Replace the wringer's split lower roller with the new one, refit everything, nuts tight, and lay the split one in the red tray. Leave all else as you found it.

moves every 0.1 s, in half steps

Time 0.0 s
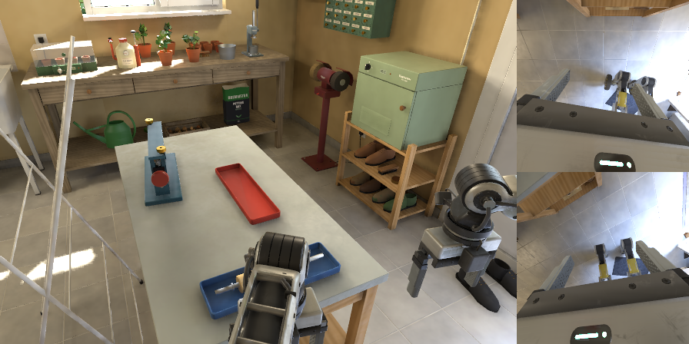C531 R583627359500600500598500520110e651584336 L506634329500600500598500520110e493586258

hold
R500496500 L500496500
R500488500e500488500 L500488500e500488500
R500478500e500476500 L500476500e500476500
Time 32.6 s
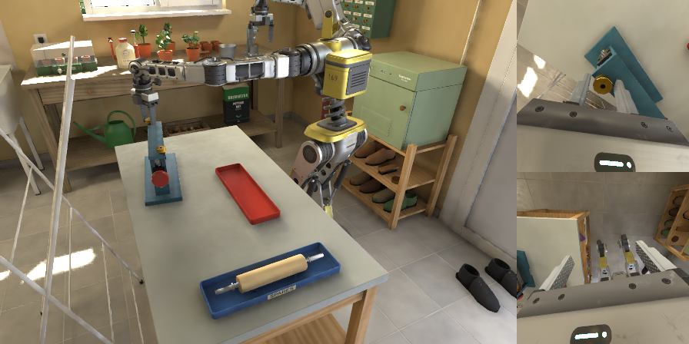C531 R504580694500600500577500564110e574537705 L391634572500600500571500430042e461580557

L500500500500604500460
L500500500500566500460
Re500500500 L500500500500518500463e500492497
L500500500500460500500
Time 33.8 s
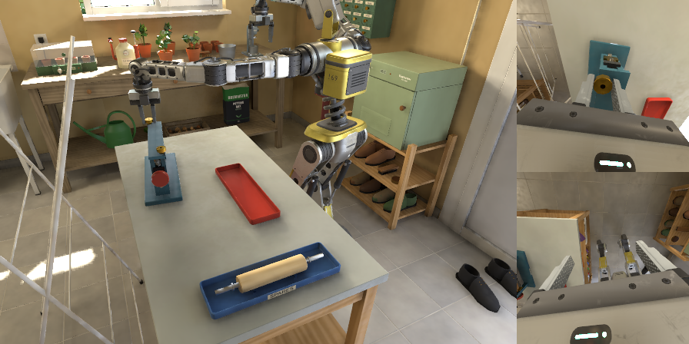C531 R504580694500600500577500564110e574537705 L391634573500600500596500529031e461580557

Re500500500 L500500500500388500500e500494500
L500500500500390500500
L500500500500390500500
L500500500500390500500
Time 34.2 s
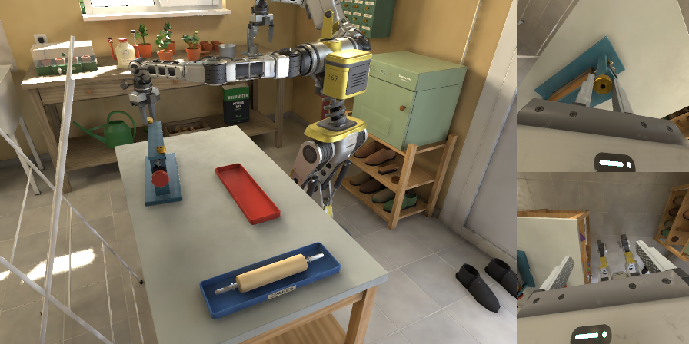C531 R504580694500600500577500564110e574537705 L391634572500600500542500591031e461579557

L500500500500388500500
L500500500500388500500
L500500500500390500500
L500500500500390500500
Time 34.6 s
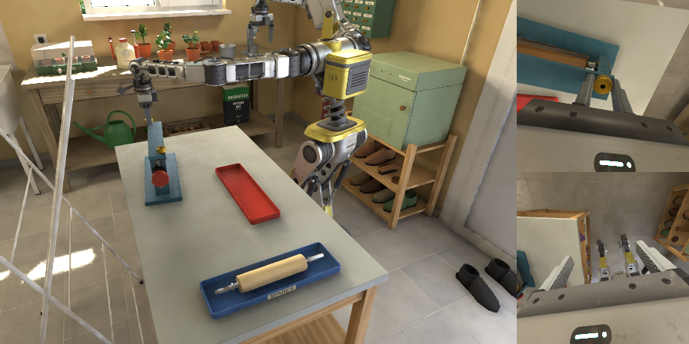C531 R504580694500600500577500564110e574537705 L391634572500600500461500592031e461580557

L500500500500390500500
Re500500500 L500500500500390500500e498494501
L500500500500388500500
L500500500500388500500
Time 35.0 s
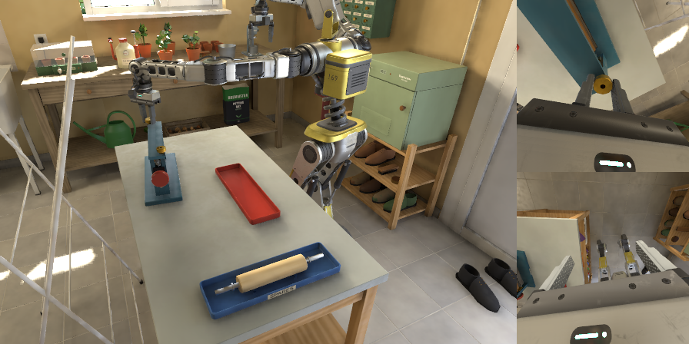C531 R504580694500600500577500564110e574537705 L391634572500600500405500532031e461579557

L500500500500390500500
L500500500500390500500
L500500500500390500500
L500500500500390500500
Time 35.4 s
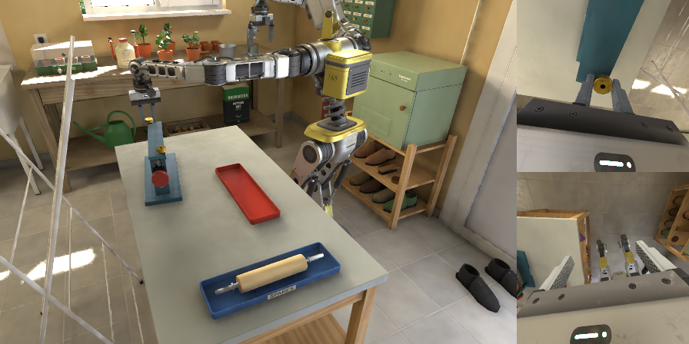C531 R504580694500600500577500564110e574537705 L391634572500600500413500452031e461580557

L500500500500396500500
L500500500500434500500
hold
hold
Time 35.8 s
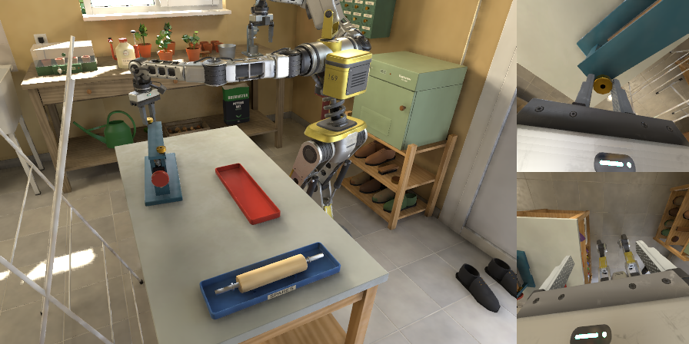C531 R504580694500600500577500564110e574537705 L391634572500600500446500416031e461580557

hold
L500500500500498500511
L500500500500504500500
L500500500500544500500
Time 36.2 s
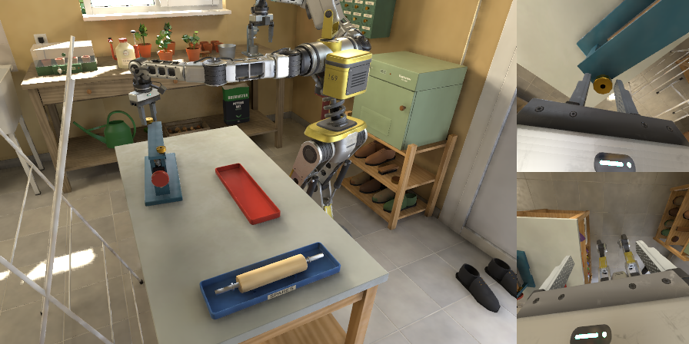C531 R504580694500600500577500564110e574537705 L391634572500600500442500419042e461580557

Re500500500 L500500500500586500500e502492499
L500500500500606500500
L500500500500610500500
L500500500500612500500
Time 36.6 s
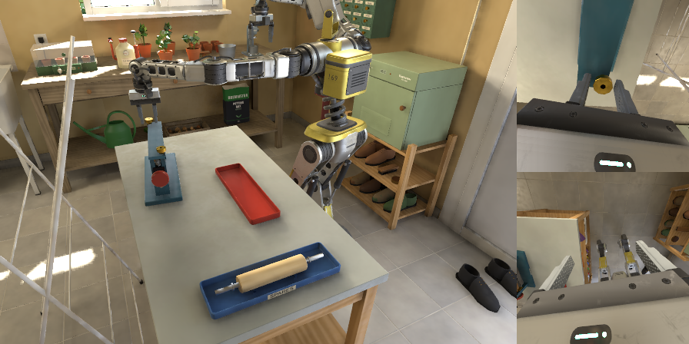C531 R504580694500600500577500564110e574537705 L391634572500600500401500484042e461579557

L500500500502612499500
L500500500500610500500
L498500501500610500500
L500500500500610500500
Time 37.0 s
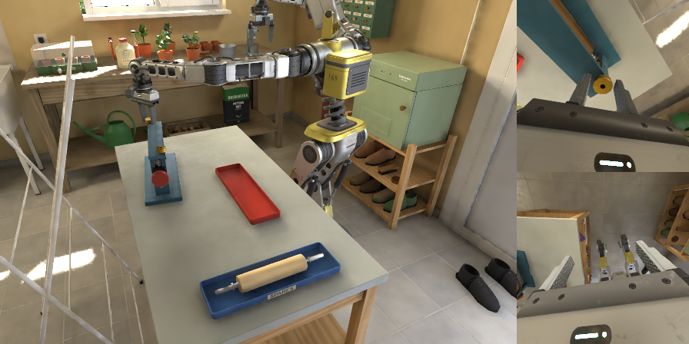C531 R504580694500600500577500564110e574537705 L391634572500600500422500563042e461580557

L500500500500610500500
L500500500500610500500
L500500500500610500500
Re500500500 L500502500500612500500e500494500
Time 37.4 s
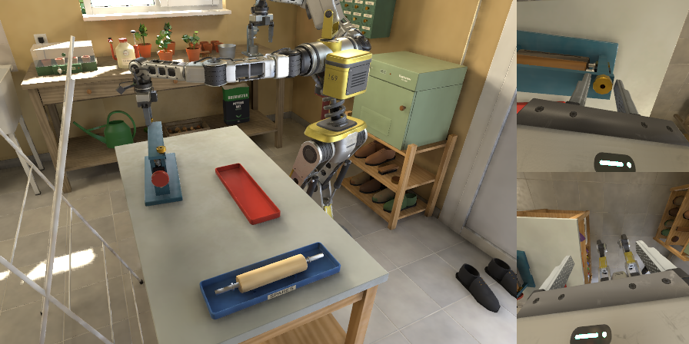C531 R504580694500600500577500564110e574537705 L391634572500600500494500600042e461580557

L500502500500612500500
L500498500500610500500
L500500500500610500500
L500500500500610500500
